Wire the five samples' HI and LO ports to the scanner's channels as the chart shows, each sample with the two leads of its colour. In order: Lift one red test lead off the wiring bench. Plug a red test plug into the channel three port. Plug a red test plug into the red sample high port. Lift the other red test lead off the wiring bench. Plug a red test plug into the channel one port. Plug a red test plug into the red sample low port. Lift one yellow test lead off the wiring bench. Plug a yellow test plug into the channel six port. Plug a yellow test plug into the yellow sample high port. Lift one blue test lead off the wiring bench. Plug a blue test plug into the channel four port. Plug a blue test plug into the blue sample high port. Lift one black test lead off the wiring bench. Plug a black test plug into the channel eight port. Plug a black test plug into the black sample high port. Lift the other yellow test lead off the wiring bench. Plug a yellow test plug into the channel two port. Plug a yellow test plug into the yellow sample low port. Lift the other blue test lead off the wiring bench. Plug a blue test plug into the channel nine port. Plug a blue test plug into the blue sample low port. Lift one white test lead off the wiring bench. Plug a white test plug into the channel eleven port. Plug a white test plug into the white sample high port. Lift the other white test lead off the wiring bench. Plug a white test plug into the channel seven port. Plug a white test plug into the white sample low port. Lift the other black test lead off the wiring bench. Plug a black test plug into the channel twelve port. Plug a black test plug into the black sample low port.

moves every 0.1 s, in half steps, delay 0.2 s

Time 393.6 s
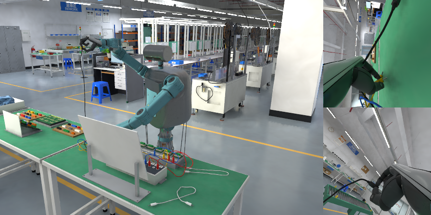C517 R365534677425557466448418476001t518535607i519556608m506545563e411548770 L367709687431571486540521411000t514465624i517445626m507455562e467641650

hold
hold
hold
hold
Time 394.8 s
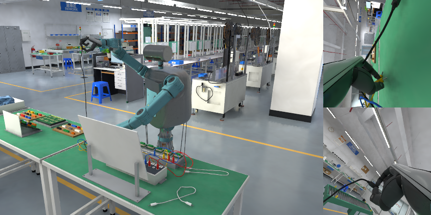C517 R365534677425557466448418476001t518535607i519556608m506545563e411548770 L367709687431571486540521411000t514465624i517445626m507455562e467641650

hold
hold
hold
hold
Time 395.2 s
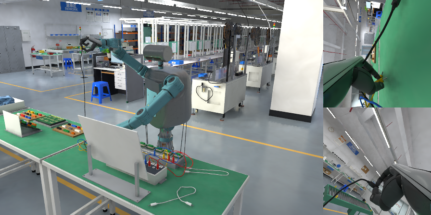C517 R365534677425557466448418476001t518535607i519556608m506545563e411548770 L367709687431571486540521411000t514465624i517445626m507455562e467641650

hold
hold
hold
hold
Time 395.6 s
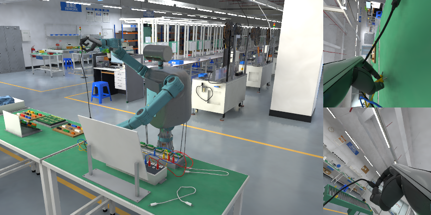C517 R365534677425557466448418476001t518535607i519556608m506545563e411548770 L367709687431571486540521411000t514465624i517445626m507455562e467641650

hold
hold
hold
hold
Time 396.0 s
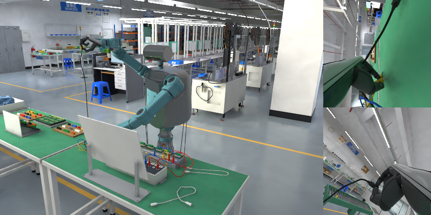C517 R365534677425557466448418476001t518535607i519556608m506545563e411548770 L367709687431571486540521411000t514465624i517445626m507455562e467641650

hold
hold
hold
hold
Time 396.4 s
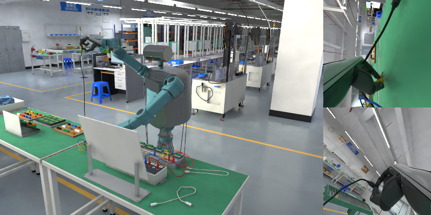C517 R365534677425557466448418476001t518535607i519556608m506545563e411548770 L367709687431571486540521411000t514465624i517445626m507455562e467641650

hold
hold
hold
hold
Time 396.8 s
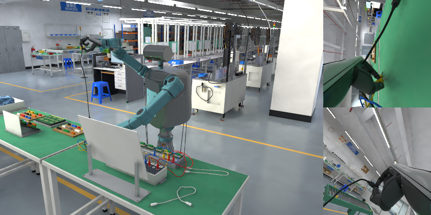C517 R365534677425557466448418476001t518535607i519556608m506545563e411548770 L367709687431571486540521411000t514465624i517445626m507455562e467641650

hold
hold
hold
hold
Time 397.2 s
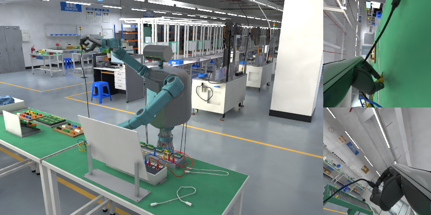C517 R365534677425557466448418476001t518535607i519556608m506545563e411548770 L367709687431571486540521411000t514465624i517445626m507455562e467641650

hold
Lt504475490i505527487
Lt503481493i503520491m500500502
Lt502496498i501503497m500503504
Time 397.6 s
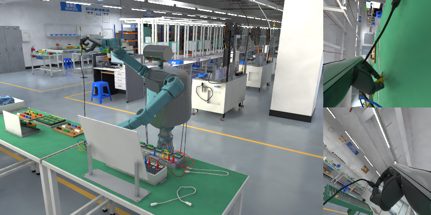C517 R365534677425557466448418476001t518535607i519556608m506545563e411548770 L367709687431571486540521411000t514465624i517445626m507455562e467641650

Lt501509500i499488499m500501509
Lt501512501i497485500m499499508
Lt500512501i497485500m500500503
Lt500506500i499493500m500500502
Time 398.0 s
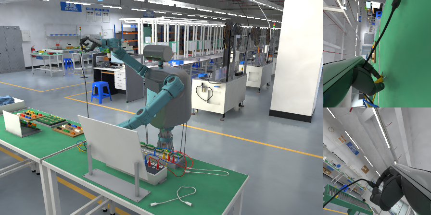C517 R365534677425557466448418476001t518535607i519556608m506545563e411548770 L367709687431571486540521411002t515467623i517442625m507457567e467641650

Lt500501500i500499500m500500502
Lm500500502
Lm500500502
hold
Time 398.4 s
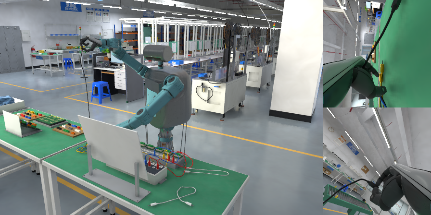C517 R365534677425557466448418476001t518535607i519556608m506545563e411548770 L367709687431571486540521411020t515477624i515429625m506456572e467641650

hold
hold
hold
hold
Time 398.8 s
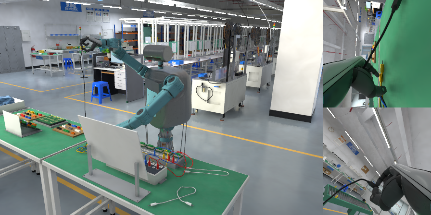C517 R365534677425557466448418476001t518535607i519556608m506545563e411548770 L367709687431571486540521411019t515476624i516430625m506456574e467641650

hold
hold
L508492501
L520482502
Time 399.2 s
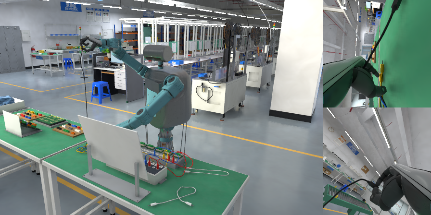C517 R365534677425557466448418476001t518535607i519556608m506545563e411548770 L367709687431571486540521411019t515476624i516430625m506456574e467641650

L532478502
L538478499
L543480495
L545482493
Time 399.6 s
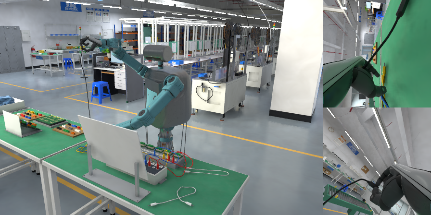C517 R365534677425557466448418476001t518535607i519556608m506545563e411548770 L371706687431571486540521411019t515476624i516430625m506456574e470641645

L539486495
L529490497
L514492498
hold
